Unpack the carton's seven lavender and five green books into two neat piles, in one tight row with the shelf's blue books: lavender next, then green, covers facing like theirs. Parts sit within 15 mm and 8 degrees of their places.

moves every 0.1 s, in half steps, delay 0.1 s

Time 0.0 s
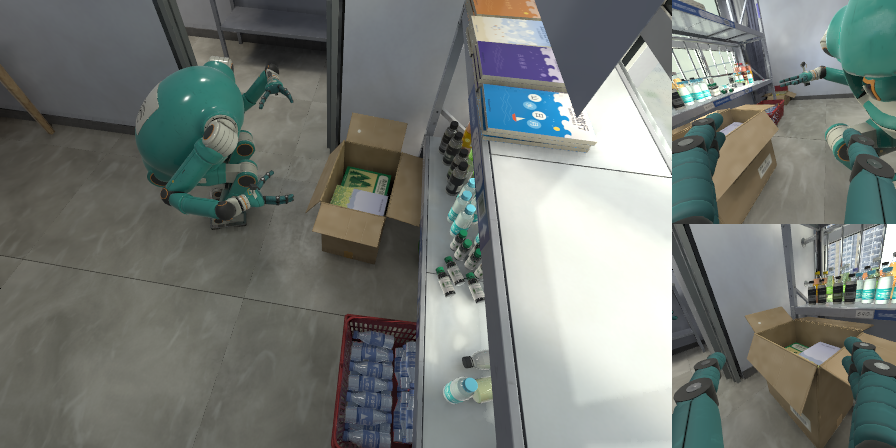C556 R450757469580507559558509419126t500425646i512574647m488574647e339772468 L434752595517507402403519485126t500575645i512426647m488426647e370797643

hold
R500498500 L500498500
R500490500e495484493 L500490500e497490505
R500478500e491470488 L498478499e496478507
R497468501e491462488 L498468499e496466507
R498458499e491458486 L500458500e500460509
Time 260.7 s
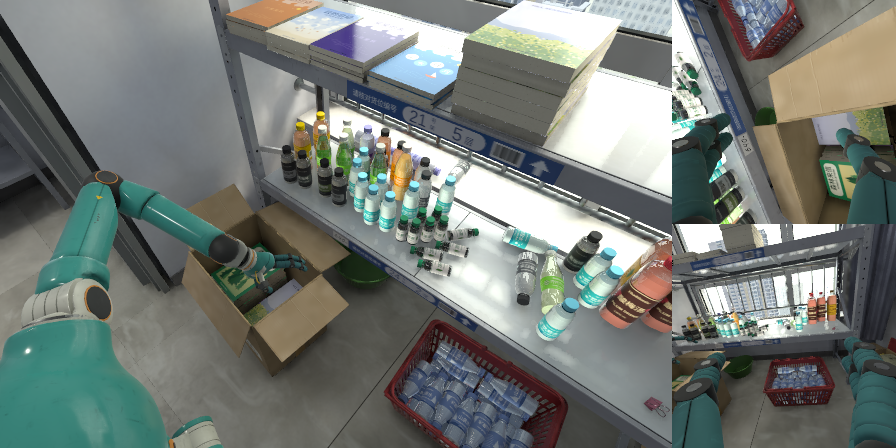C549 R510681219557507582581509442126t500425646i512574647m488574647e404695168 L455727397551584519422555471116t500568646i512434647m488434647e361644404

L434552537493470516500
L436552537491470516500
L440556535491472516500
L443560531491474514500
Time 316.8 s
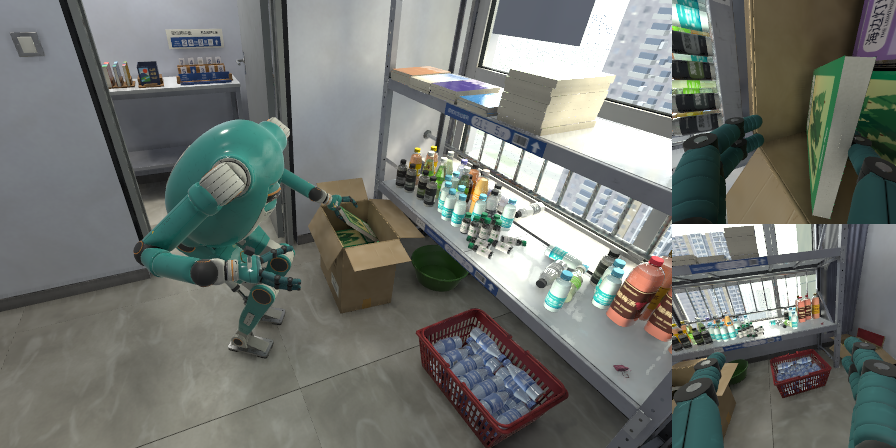C533 R472669453597507524523509403126t500425646i512574647m488574647e357681482 L524753676581553526449585483086t500574644i512470647m488472647e414685673

L506512503498500513500t500469503i500510497m500510497
L506512503495500512500t500462500i500519494m500518494
L506512503495500512500i500515495
L511516503t500472494i500520495m500520495
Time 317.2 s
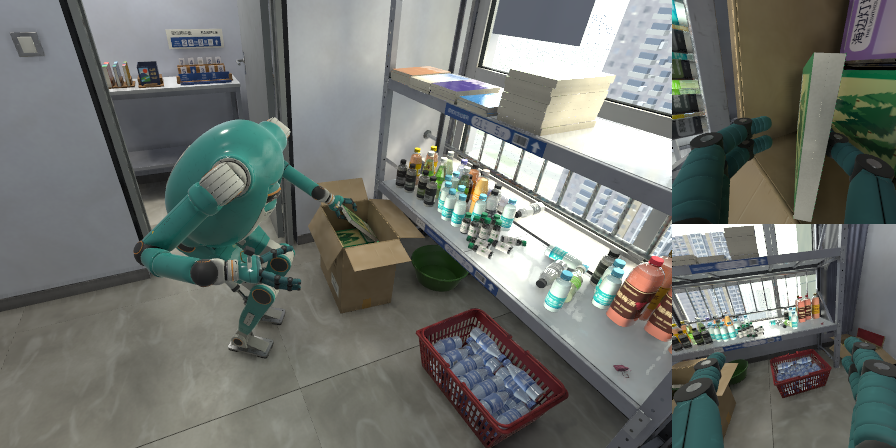C533 R472669453597507524523509403126t500425646i512574647m488574647e357681482 L525757676575561524442579481042t500541647i512482643m488483643e420682678

L517520507t500474490i500521495m500521495
L524528507t500479492i500519497m500519497
L530534509t500499502i500480506m500480506
L524528507i500476505m500475505
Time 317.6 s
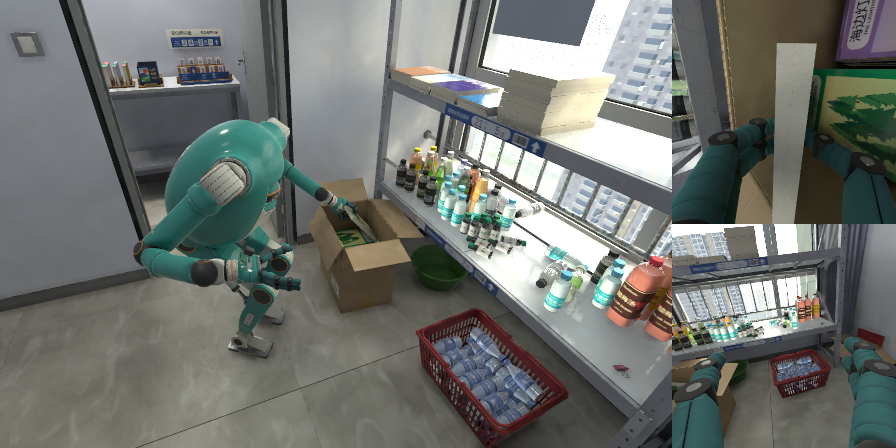C533 R472669453597507524523509403126t500425646i512574647m488574647e357681482 L528762677574563524440578480015t500526643i512494643m488494643e425683679

L514512504500500500500t500500503i500474503m500473503
Lt500499502i500491501m500491501
Li500501500m500501500
L503500501t500497500i500503500
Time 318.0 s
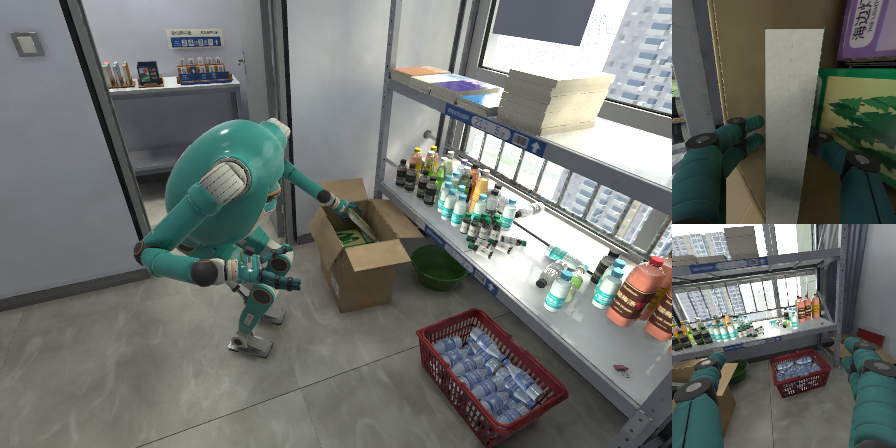C533 R472669453597507524523509403126t500425646i512574647m488574647e357681482 L530764678574563524440577480041t500528647i512471647m488470647e428685677

L505504502t500497499i500506500m500507500
L509508504t500498498i500506499m500507499
Li500506500m500507500
Lt500498499i500506500m500506500
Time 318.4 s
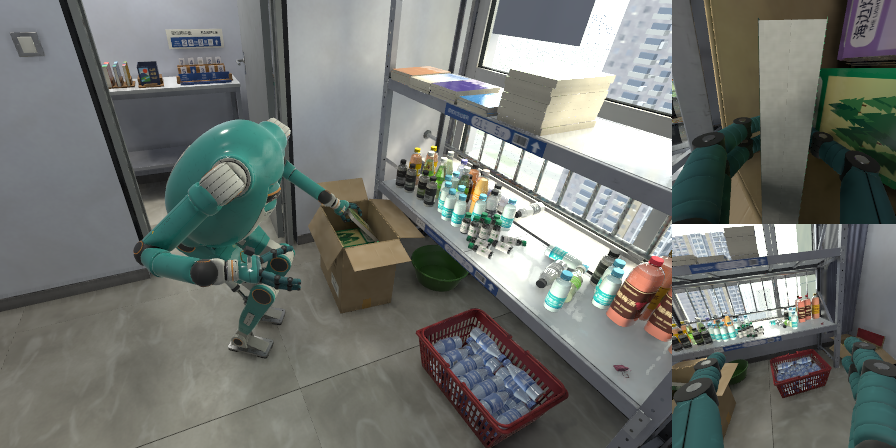C533 R472669453597507524523509403126t500425646i512574647m488574647e357681482 L531766678574563524440577480034t500528646i512477647m488478647e429686677

Lt500499500i500505500m500506500
Li500505500m500506500
Li500505500m500506500
L503498501i500505500m500506500
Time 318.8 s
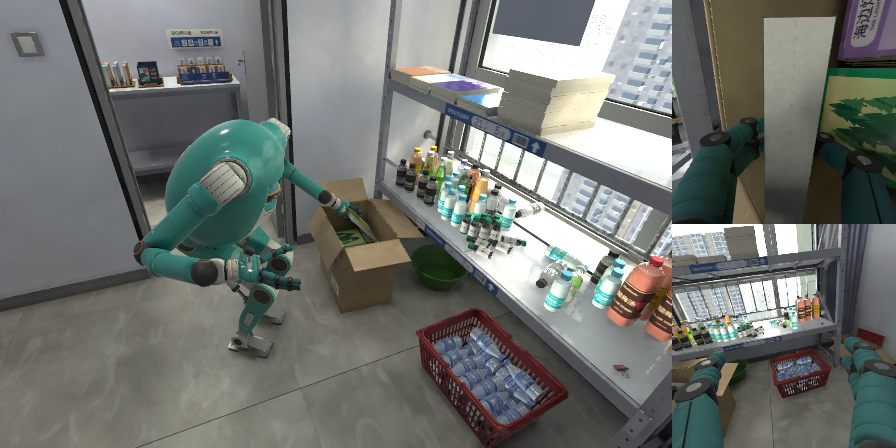C533 R472669453597507524523509403126t500425646i512574647m488574647e357681482 L531766678574563524440577480029t500530646i512483647m488485647e429686677

Li500505500m500506500
Lt500498499i500506500m500506499
Li500505500m500506499
Li500506500m500505500
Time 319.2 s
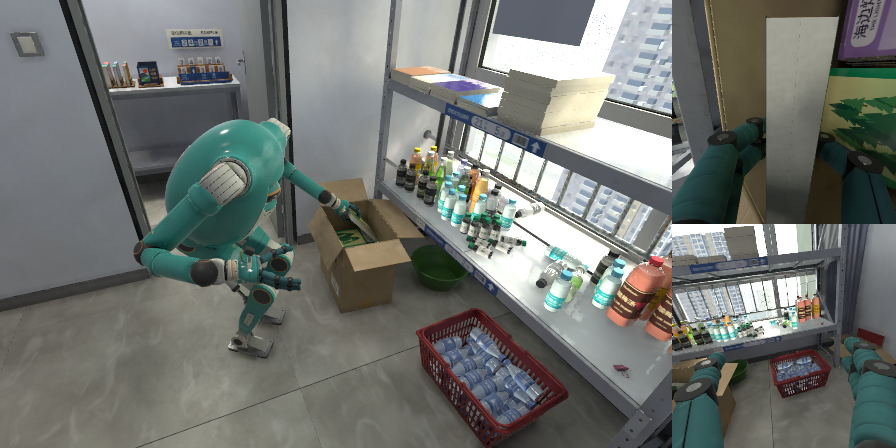C533 R472669453597507524523509403126t500425646i512574647m488574647e357681482 L532765678574563524440577480023t500530646i512489647m488492647e429686677

Lt500499500i500506500
Lt500494498i500503498m500502498
L500498500t500484495i500509495m500509495
Lt500474490i500514491m500515491
Lt500470488i500517490m500518489
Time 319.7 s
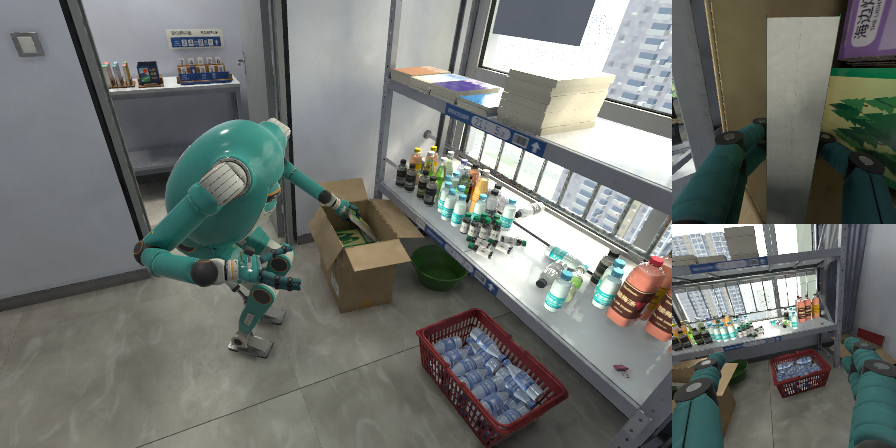C533 R472669453597507524523509403126t500425646i512574647m488574647e357681482 L532765679574563524440577480017t500529645i512496645m488496646e429686677

L500496500i500516491m500518490
Lt500472489i500516491
Lm500519490
hold
L499494498
L494478497e495484516
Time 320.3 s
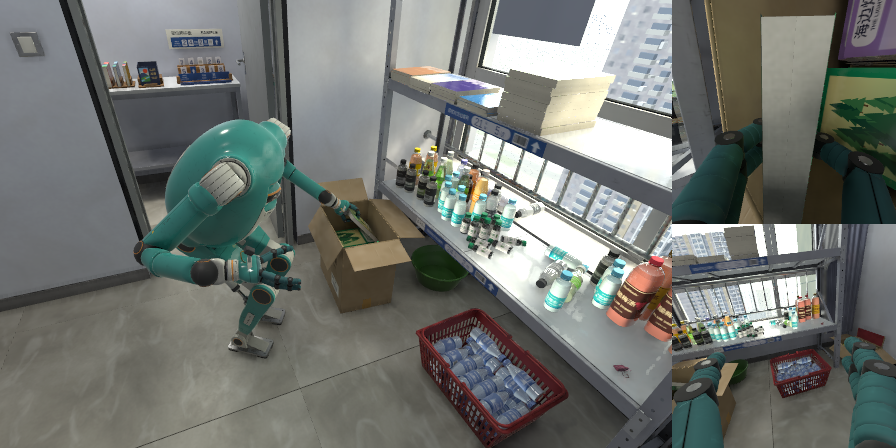C533 R473669453597507524523509403126t500425646i512574647m488574647e357681482 L532765679574563524440577480014t500528645i512496645m488496645e429686677

L484460495e486470525
L481442494
L484428495
L489416497
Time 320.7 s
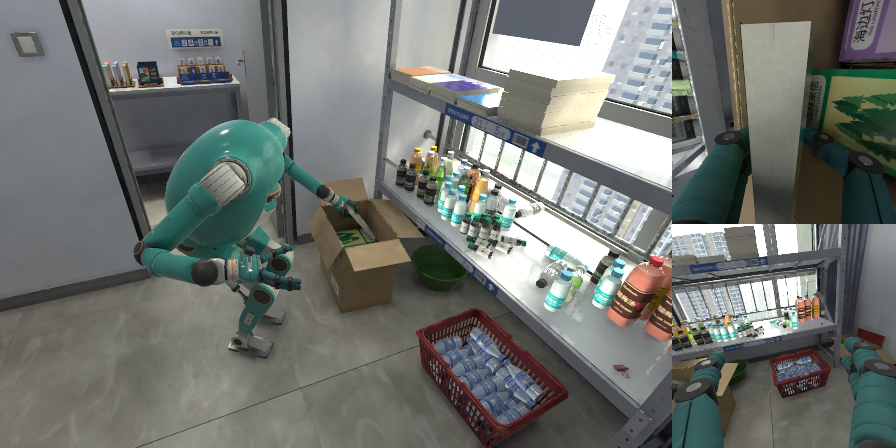C533 R472669453597507524523509403126t500425646i512574647m488574647e357681481 L529756678574563524440577480014t500527644i512496645m488496646e427680681

L492406498e491436539
L495396498e496430539
L495394498501500497500e497426536
L499398494501502497500e503428530
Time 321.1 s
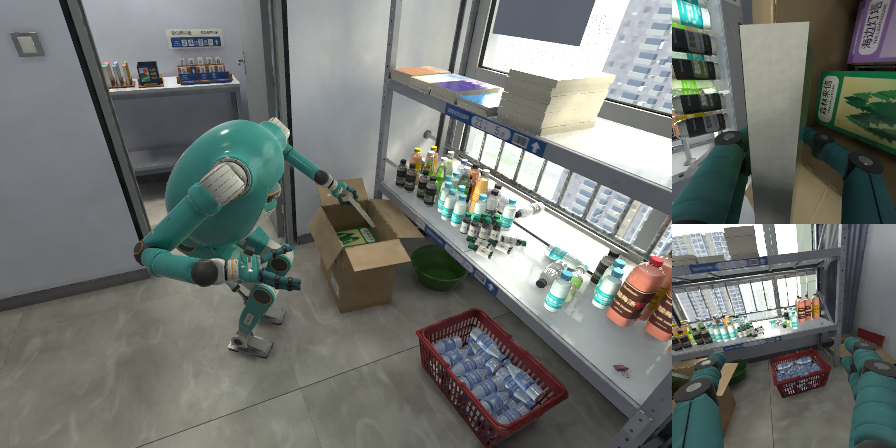C533 R473669453597507524523509403126t500425646i512574647m488574647e357681481 L527735677574563524440577480014t500527644i512496645m488496646e424666690

L502402487501504497500e506432524
L512416471503510496500t500473490i500518490m500520488e517446518
L522432452503516496500e526460515
L530448434502524495500e540472510
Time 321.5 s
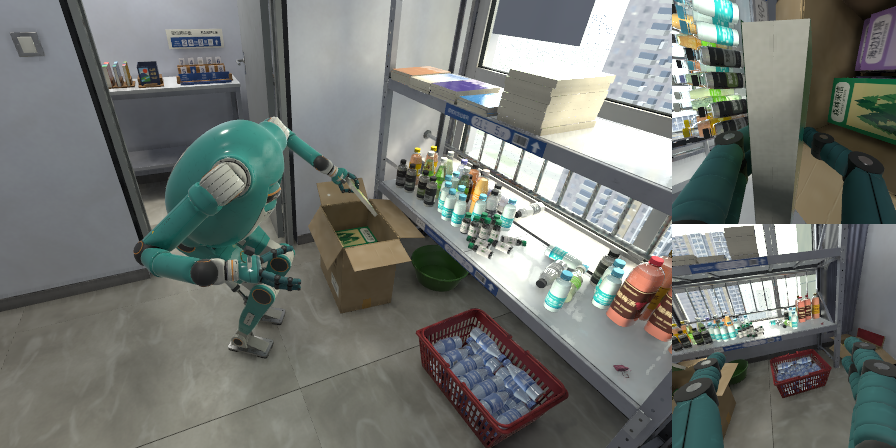C533 R472669453597507524523509403126t500425646i512574647m488574647e357681481 L529715672576562520440578484014t500527644i512496645m488496646e426651696

L539458420502528495500
L540462415500530496500
L542462414500532496500
L542464414502532495500e572480500
